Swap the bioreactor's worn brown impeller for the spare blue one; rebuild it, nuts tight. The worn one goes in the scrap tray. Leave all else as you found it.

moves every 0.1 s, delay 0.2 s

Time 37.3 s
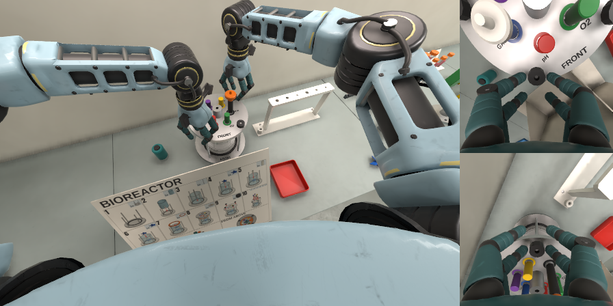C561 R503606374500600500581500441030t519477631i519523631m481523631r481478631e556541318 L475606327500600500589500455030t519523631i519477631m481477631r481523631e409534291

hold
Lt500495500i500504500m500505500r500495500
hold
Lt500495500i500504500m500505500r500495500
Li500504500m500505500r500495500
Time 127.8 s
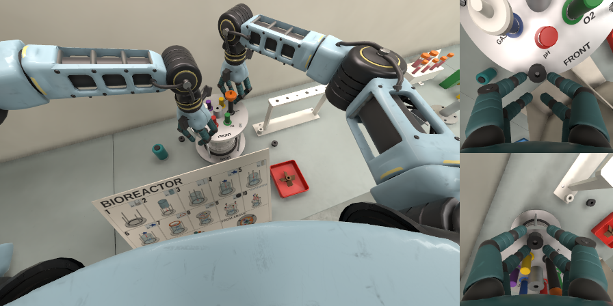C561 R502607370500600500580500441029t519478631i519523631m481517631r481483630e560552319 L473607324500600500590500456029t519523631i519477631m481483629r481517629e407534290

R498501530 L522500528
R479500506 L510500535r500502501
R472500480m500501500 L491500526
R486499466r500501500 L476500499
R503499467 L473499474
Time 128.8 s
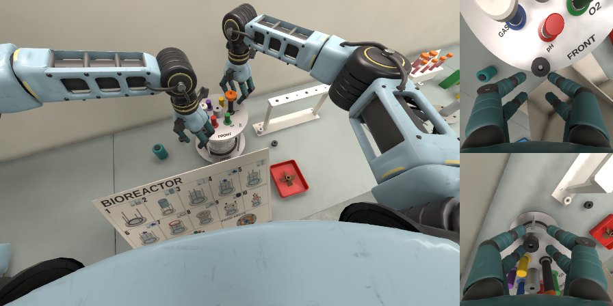C561 R506607374500600500581500441030t519477631i519523631m481523631r481473631e560552319 L474607324500600500590500456030t519523631i519477631m481478631r481523631e408534291

R471499480 L491499526
R485498466 L476499499
R503498467 L473498474
R521499490m500493499 L489499464
R529500516m500498499 L508500471
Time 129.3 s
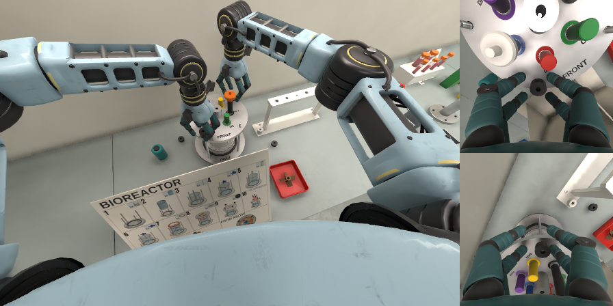C561 R500607372500600500581500441030t519477631i519523631m481526632r481477631e557552318 L474607330500600500590500456031t519524631i519477631m481478631r481523631e408535290

R514500530m500499500 L523500498
R497501529 L526500524
R479501506 L511500533
R472500480 L491499526
R485498466 L476499499
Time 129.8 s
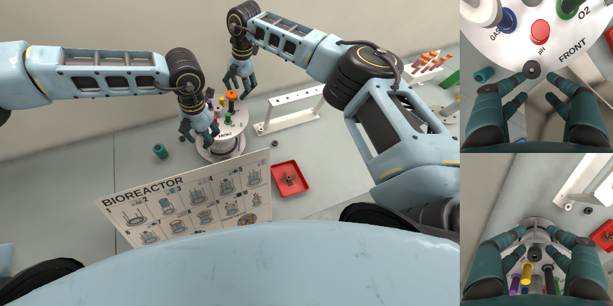C561 R505607378500600499580500441030t519477631i519523631m481523631r481476631e553552319 L477607327500600499590500456033t518523631i519473632m481478631r481523631e412536293

R503498467 L473499473
R521498491m500494498 L489499464e481493489
R529499516m500498499 L508500471
R514500530 L523500498
R496501529 L526500524
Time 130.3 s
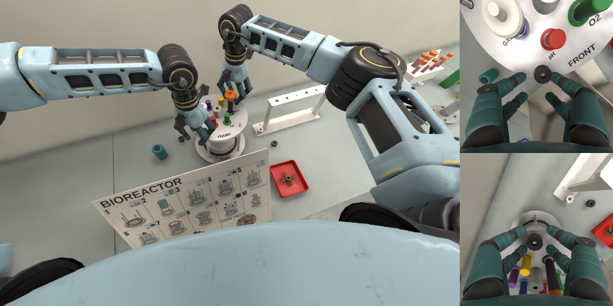C561 R504607371500600501581500441030t519477631i519523631m481523631r481476631e560552319 L472607325500600500590500456031t519525631i519477631m481478631r481523631e406534290

R479501505 L511500533
R471500480 L491499526
R486499466 L476499499
R503499467m500495500 L473499473
R521499490m500493499 L489499464
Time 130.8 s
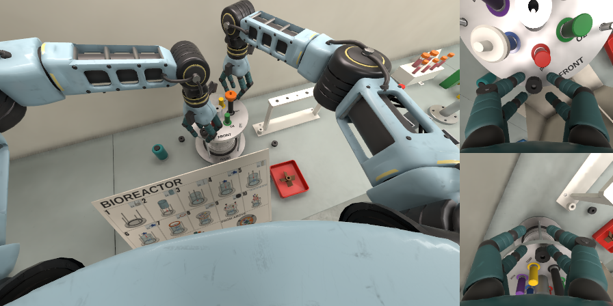C561 R501608375500600500581500441030t519477631i519523631m481529632r481477631e554552318 L476607331500600499590500456030t518523631i519476631m481478631r481523631e410536291

R530499515m500498500 L508500471
R520500526 L523500498
R508501525 L527500523
Rr500506499 L517500530
R498499506r500502500 L504499524
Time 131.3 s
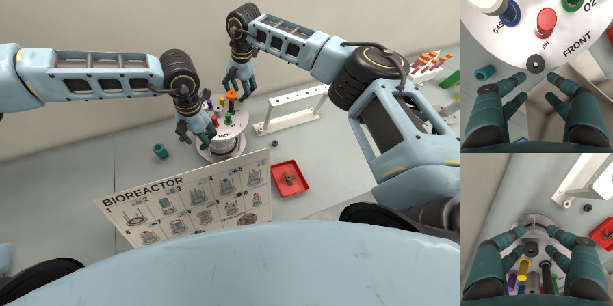C561 R508607376500600500580500441030t519477631i519523631m481523631r481474631e559552319 L476607325500600500590500456030t518523631i519477631m481478631r481523631e411535293

L496499512
hold
hold
hold
R500500499
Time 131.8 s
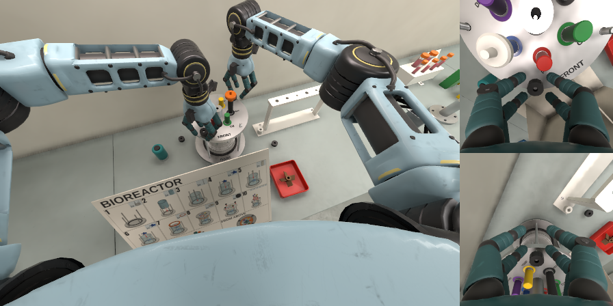C561 R507607378500600500580500441030t519477631i519523631m481523631r481477631e556552319 L477607332500600499590500456030t518523631i519477631m481478631r481523631e413536293

L500500499
hold
hold
hold
hold
R501500498 L500500498
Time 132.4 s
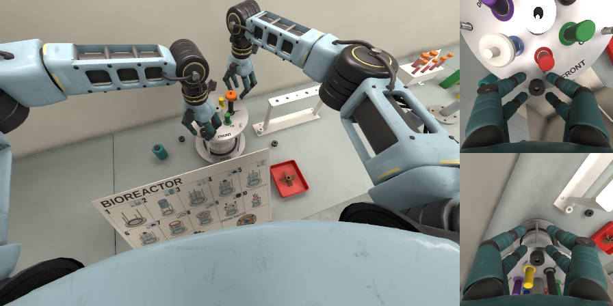C561 R506607378500600500580500441030t519477631i519523631m481523631r481477631e555552319 L477607332500600500590500456030t518523631i519477631m481478631r481523631e413536293

hold
hold
R500499498
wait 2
R496499501
R490499501 L499499499
R480499488 L495499501
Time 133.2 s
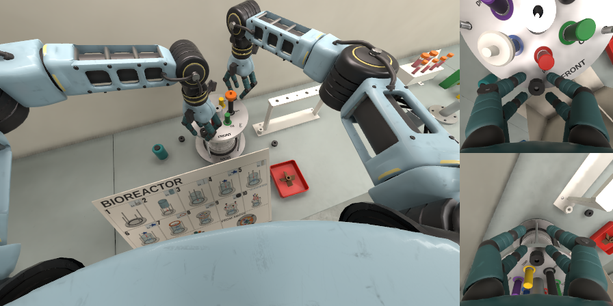C561 R506608378500600500580500441030t519477631i519523631m481523631r481477631e555552319 L477607331500600500590500456030t518523631i519477631m481478631r481523631e413536293

R474500473 L489499500
R486500466 L482500486e483495491
R502500470 L479500469
R520499493m500495499 L491500464
R528499516 L506500471
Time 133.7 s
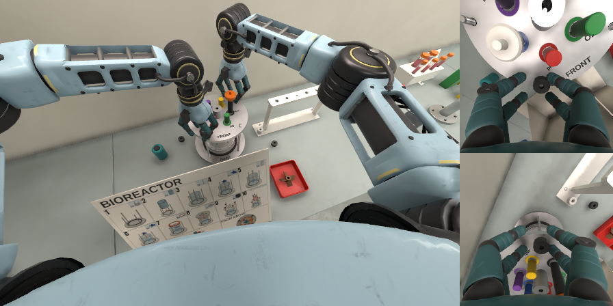C561 R501608371500600500581500441030t519477631i519523631m481525631r481477631e557552318 L473607329500600500590500456033t519527632i519477631m481478631r481523631e408535291

R515499528m500499500 L520500498
R499500527 L524500524
R481501504r500504499 L512500533
R473500480r500501500 L493500525
R485499467 L479500497
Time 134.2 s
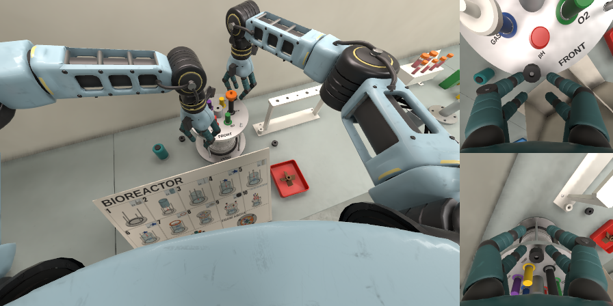C561 R504608378500600499580500441030t519477631i519523631m481523631r481476631e554552319 L477607329500600499590500456032t518523631i519475632m481478631r481523631e412535293

R501499469 L474499473
R519499492m500495499 L488499464
R528499517m500498500 L506500472
R516500530 L521500500
R499501527 L525500525
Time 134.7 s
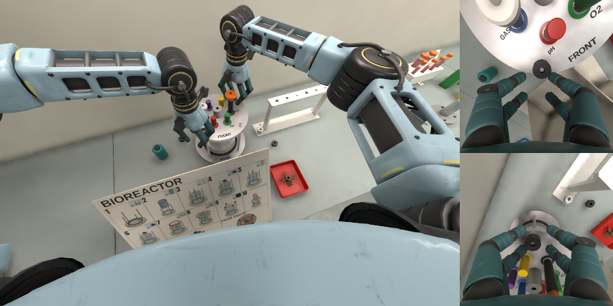C561 R505607372500600500581500441030t519477631i519523631m481523631r481474632e561552319 L473607324500600500590500456030t519523631i519477631m481478631r481523631e406535290

R481501504r500504499 L512500533
R473500479 L493500524e505503503
R484499467 L479499497e484497492
R501498469m500496499 L474499473
R519498492 L488499465
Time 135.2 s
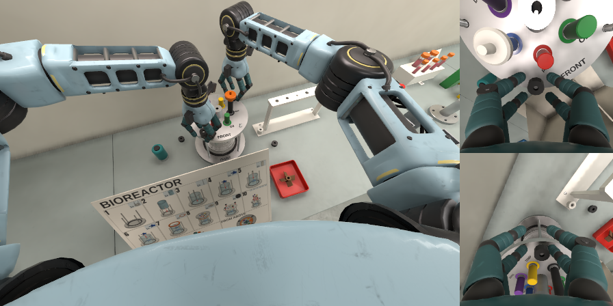C561 R500608373500600500581500441030t519477631i519523631m481527632r481477631e554552318 L475607330500600499590500456030t518523631i519477631m481478631r481523631e410536292

R528499517 L506500473
R516500529 L521500500
R499501527r500502500 L525500524
R481501504r500504499 L512500532
R473500480r500501500 L493500524
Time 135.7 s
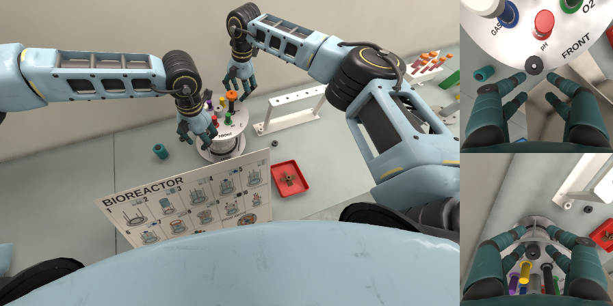C561 R506608377500600500580500441030t519477631i519523631m481523631r481476631e556552319 L476608326500600500590500456031t518523631i519475631m481478631r481523631e410535292

R484499467 L478500497
R501498469 L474499473
R519499492 L489499465
R528499517 L506500473
R516500529 L521500500
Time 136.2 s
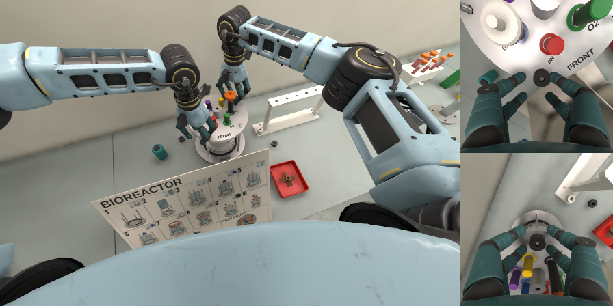C561 R503608371500600501581500441030t519477631i519523631m481523631r481477631e560552319 L472607325500600500590500456032t519525631i519477631m481478631r481523631e406536290

R499501527 L525500524e531502515
R481501504r500504499 L512500533
R472500480 L493500524
R480498470r500501500 L478499497
R491498472 L474499473
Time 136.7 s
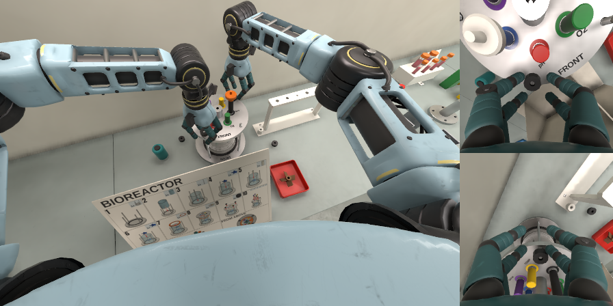C561 R502608376500600500580500441030t519477631i519523631m481527632r481477631e553552318 L477608330500600499590500456030t518523631i519476631m481478631r481523631e412536292

Rm500495499 L483499467
R502500491 L495500474
L503500486
L505500494
Rm500501500
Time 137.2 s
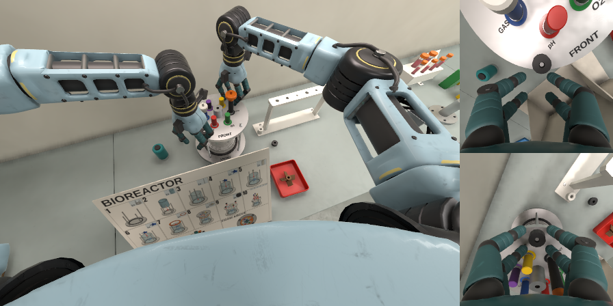C561 R501608370500600500580500441030t519477631i519523631m481523631r481477631e558552319 L472607323500600500590500456030t518523631i519477631m481478631r481523631e406535290

hold
hold
hold
R504499495
R510499496 L501500499
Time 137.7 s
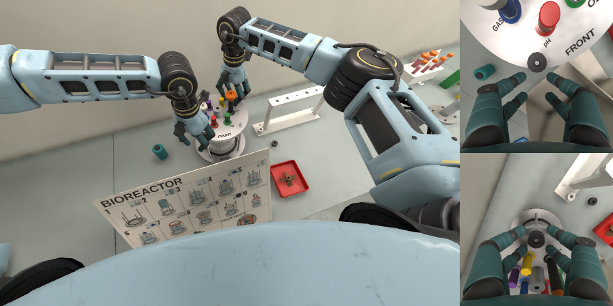C561 R501608370500600500580500441030t519477631i519523631m481524631r481477631e558552319 L472607322500600500590500456030t518523631i519477631m481478631r481523631e406535289

R520499509 L505500497
R526499525 L511500498
R515499532 L518499512
R498500527m500499500 L520500529
R480500503r500504499 L509500534
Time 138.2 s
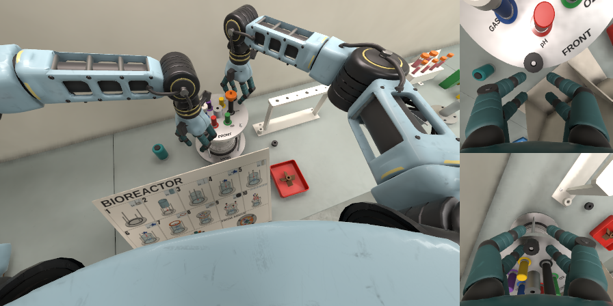C561 R506608375500600500580500441030t519477631i519523631m481524631r481474632e559552319 L475608323500600500590500456030t518523631i519477631m481478631r481523631e408535291

R472500479r500501499 L492500526
R485499468 L479500499
R502499469 L475499473
R520499492m500495499 L488499465
R528499516m500498500 L506500472e498495498
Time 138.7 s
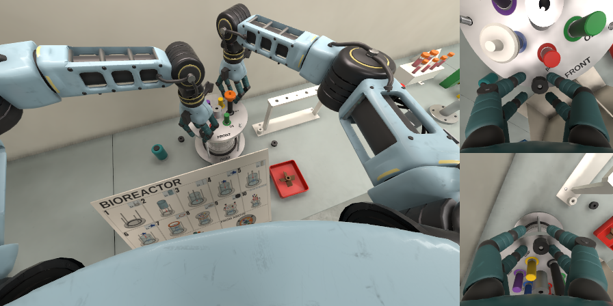C561 R501608371500600500581500441030t519477631i519523631m481524631r481477631e557552318 L473608328500600500590500456033t519526632i519477631m481478631r481523631e408536291

R515500529 L521500499e519498509
R499501528r500503500 L525500524
R481501504r500504500 L511500533
R473500480m500501500 L493499525
R484498467 L478499497
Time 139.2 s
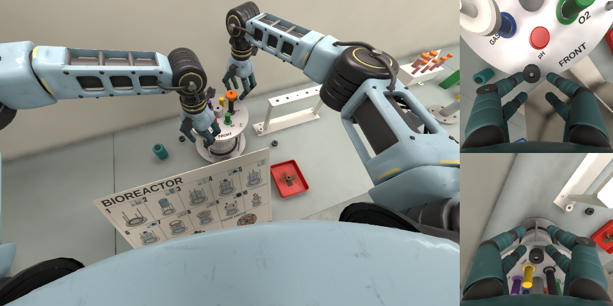C561 R504608378500600499580500441030t519477631i519523631m481523631r481476631e553552319 L477608328500600499590500456032t518523631i519474632m481478631r481523631e412535293

R501498469m500496499 L475499473
R519499492m500495499 L489499464
R528500517m500498500 L506500472
R516500529 L521500500
R499501527 L525501525
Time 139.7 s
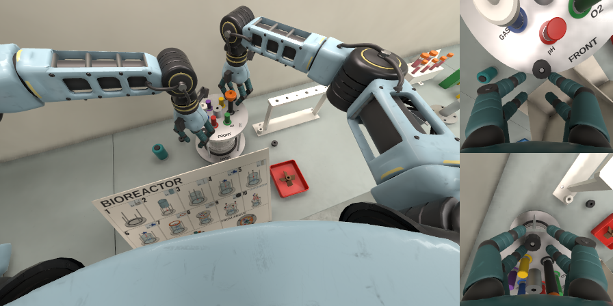C561 R505608372500600500581500441030t519477631i519523631m481523631r481475632e561553319 L473607324500600500590500456030t519523631i519477631m481478631r481523631e406535290

R481500504 L512501533
R473499480 L493500524
R484498467 L478499497
R501498469m500496499 L474498473
R519499492m500495499 L488499465e481493489
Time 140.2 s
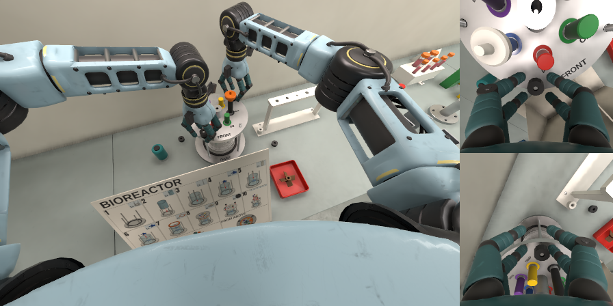C561 R500608373500600500581500441030t519477631i519523631m481527632r481477631e554552318 L475608330500600499590500456030t518523631i519477631m481478631r481523631e410536292

R528500517m500498499 L506500473
R516500529 L521500499
R499501527 L525500524
R481501504 L512500533
R473500480m500501500 L493500525
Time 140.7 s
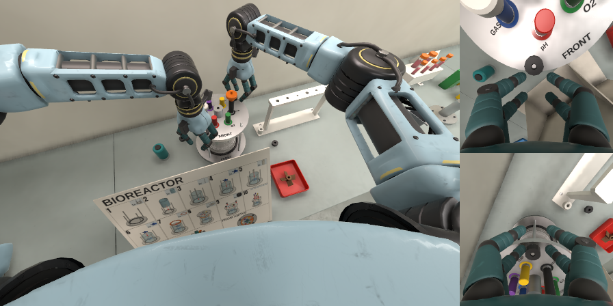C561 R506608377500600500580500441030t519477631i519523631m481522631r481476631e556552319 L476608326500600499590500456031t518523631i519475631m481478631r481523631e410535292

R485499467 L479500498
R501498468m500496500 L474499473
R519498492 L488499464
R527499515m500498500 L506500472
R514500518 L521500499
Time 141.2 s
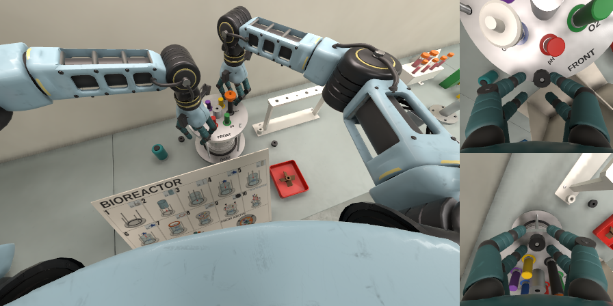C561 R503608370500600501581500441030t519477631i519523631m481523631r481477631e560553319 L472608326500600500590500456032t519525631i519477631m481478631r481523631e406536290

R498501509500499500500 L525500523
R490501501500492500500r500505499 L513500521
R490500498500484500500 L497500506500499500500
R492499498500477500500r500501500 L491499495501492500500e493496496
R494498498500475500500 L492499492501484500500i500503499
